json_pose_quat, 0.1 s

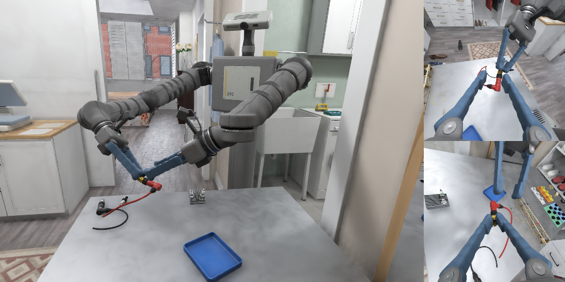R 732 -89 162, 13 80 -59, 84 22 49, 8. L 745 -14 198, 16 -83 -54, -98 -19 0, 38. Camera 1204 357 456, -87 -40 -29, -42 91 3
{"right": {"position": [0.732, -0.089, 0.162], "rotation": [0.167, -0.459, -0.763, -0.424], "gripper": 0.008}, "left": {"position": [0.745, -0.014, 0.198], "rotation": [0.305, 0.675, -0.560, 0.371], "gripper": 0.038}}

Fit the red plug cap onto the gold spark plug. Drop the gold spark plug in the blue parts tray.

{"right": {"position": [0.734, -0.053, 0.156], "rotation": [0.163, -0.508, -0.727, -0.432], "gripper": 0.000}, "left": {"position": [0.772, 0.004, 0.223], "rotation": [0.290, 0.718, -0.497, 0.391]}}
